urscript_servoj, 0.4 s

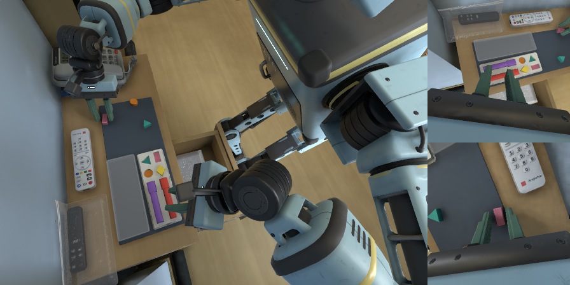R joints 99 26 -69 82 -102 77 -30, 600 -78 149, 8 37 -93, 98 -18 1, 27. L joints 114 76 -82 141 -120 62 47, 467 245 267, 59 -27 -76, -42 -91 0, 25. Torso joints 325. Base. Camera 478 340 721, -26 -39 -88, -94 32 14
servoj([1.7339, 0.4576, -1.2040, 1.4261, -1.7718, 1.3423, -0.5229]) # right
rq_move(193) # right
servoj([1.9847, 1.3188, -1.4229, 2.4615, -2.0950, 1.0841, 0.8281]) # left
rq_move(198) # left
set_torso([0.325])
set_base([0.000, 0.000, 0.0000])

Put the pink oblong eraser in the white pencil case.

servoj([1.7311, 0.4571, -1.2055, 1.4246, -1.7746, 1.3389, -0.5244]) # right
set_base([0.000, 0.000, 0.0003])
